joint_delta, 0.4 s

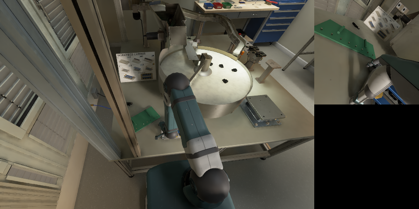R joints -11 63 128 -49 6, 458 96 17, 2 6 -100, 99 11 2, 96, tips 18 -8 124, 24 103 125, 3 103 125. Torso joints 724. Base. Camera 15 169 918, 62 -5 -79, -8 -100 0

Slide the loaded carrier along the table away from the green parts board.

R516501502498492484t488505499i500499500m494494500 B500500500
